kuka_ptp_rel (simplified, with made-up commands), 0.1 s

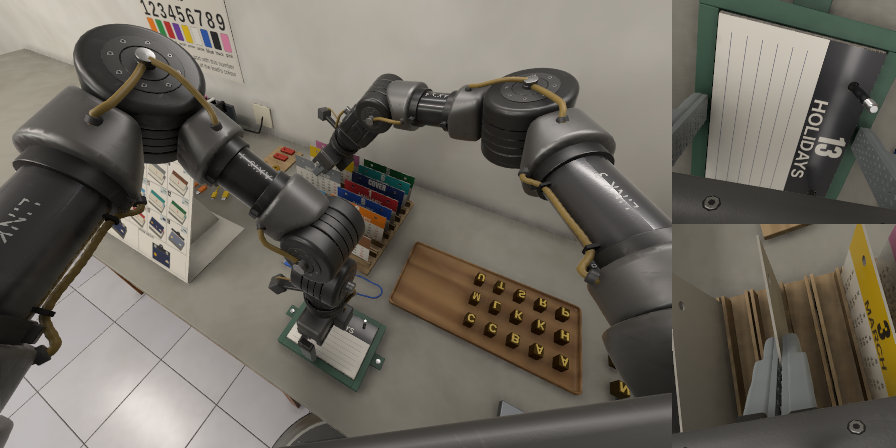R joints 93 10 -110 61 -38 10 -81, 732 -27 102, 35 46 -82, 77 -63 -2, 1. L joints 104 -12 -119 119 -56 -2 91, 330 -14 32, 0 0 -100, 81 -59 0, 110. Torso joints 742. Base. Head -6 50. Camera 128 -9 584, 64 -7 -76, -11 -99 0

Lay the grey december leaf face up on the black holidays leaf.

R: PTP_REL {A1 2.01, A2 0.17, A3 -0.23, A4 0.91, A5 -0.69, A6 0.92, A7 1.24}
R: GRIP(0.1)
